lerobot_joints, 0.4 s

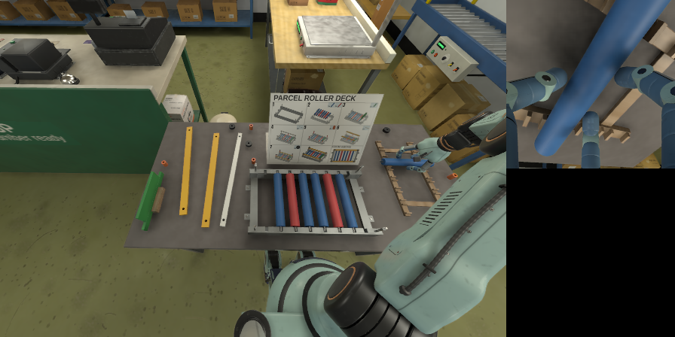R joints 47 46 76 20 46 -58, 443 -448 35, 20 -1 -98, 98 -3 20, 51, tips 0 -33 147, 29 17 147, -29 17 147. Torso joints 264. Base. Head 1 60. Camera 40 211 645, 50 1 -87, 2 -100 0
{"j1.pos": 47.1, "j2.pos": 45.7, "j3.pos": 75.9, "j4.pos": 19.9, "j5.pos": 46.1, "j6.pos": -57.7, "grip.pos": 36, "thumb_x.pos": 0.0, "thumb_y.pos": -33.2, "thumb_z.pos": 146.5, "index_x.pos": 29.4, "index_y.pos": 16.7, "index_z.pos": 146.7, "middle_x.pos": -29.3, "middle_y.pos": 17.1, "middle_z.pos": 146.7, "t1.pos": 263.5, "forward.pos": 0.0, "left.pos": 0.0, "turn_left.pos": 0.0, "pan.pos": 1.0, "tilt.pos": 60.1}

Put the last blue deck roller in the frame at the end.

{"j1.pos": 47.0, "j2.pos": 46.4, "j3.pos": 75.8, "j4.pos": 20.1, "j5.pos": 45.4, "j6.pos": -57.8, "grip.pos": 32, "thumb_x.pos": 0.0, "thumb_y.pos": -28.2, "thumb_z.pos": 146.5, "index_x.pos": 24.4, "index_y.pos": 14.7, "index_z.pos": 146.7, "middle_x.pos": -25.3, "middle_y.pos": 14.1, "middle_z.pos": 146.7, "t1.pos": 263.6, "forward.pos": 0.0, "left.pos": -0.1, "turn_left.pos": 0.0, "pan.pos": 0.8, "tilt.pos": 60.1}
